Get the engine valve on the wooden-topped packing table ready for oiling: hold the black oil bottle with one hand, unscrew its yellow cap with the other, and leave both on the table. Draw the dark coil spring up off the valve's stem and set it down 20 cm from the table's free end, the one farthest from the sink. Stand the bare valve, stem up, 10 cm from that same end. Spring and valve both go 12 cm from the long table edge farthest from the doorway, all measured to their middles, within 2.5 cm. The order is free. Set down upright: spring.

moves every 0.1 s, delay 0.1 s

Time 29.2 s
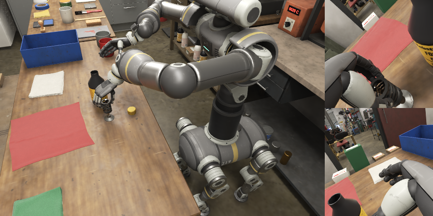C541 R443633485462550422410500544081t512489603i518589604m503590605r489590602l476588586e500613586 L445653431500600500594500533031t513483604i518439605m503440605r489445602l477443592e513590376

L500464500t501489498i500507499e506478500
L500466500t501488498e506482500
L500474499e504487500
L500482500m501504499e503491500
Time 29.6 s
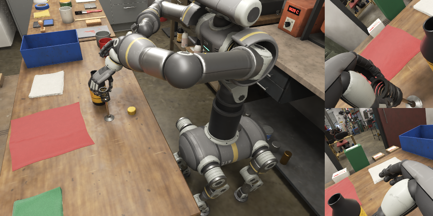C541 R444633485462550422410500544081t512489603i518589604m503590605r489590602l476588586e500613585 L445639431500600500594500533031t513483604i518439605m503439605r489445602l477443592e515582376

L500492500
hold
hold
L500500500
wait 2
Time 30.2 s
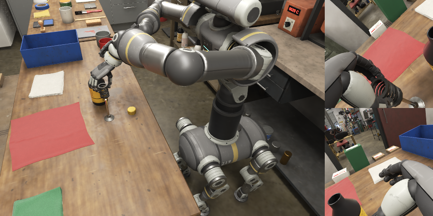C541 R443633485462550422410500544081t512489603i518589604m503590605r489590602l476588586e500613585 L445637431500600500594500533031t513483604i518439605m504439605r489445602l477443592e515581376

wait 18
L506500491500501500500
L513500480500502500500
L521501468500503500500
L526502462500504500500e535502466
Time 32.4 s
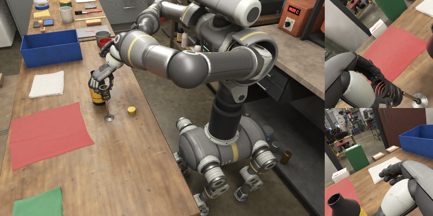C541 R443633485462550422410500544081t512489603i518589604m503590605r489590602l476588586e500613585 L448637427500600500595500532031t513483604i518439605m504439605r489445602l477443592e519582372

L528505459500504500500e540504466
L528507458500504500500e543508467
L528509457500504499500e546511469
L528511457500504499500e547513473
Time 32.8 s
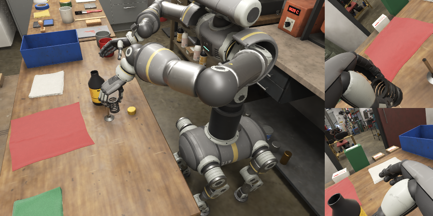C541 R444633485462550422410500544081t512489603i518589604m503590605r489590602l476588586e500613586 L461639407500600500597500525031t513483604i518439605m504439605r489445602l477443592e540585353

L528512458500504500500e548515477
L528514459500505500500e549516481
L527515459500505500500t502489498i499508498e549517485
L527515459500504500500e548517489
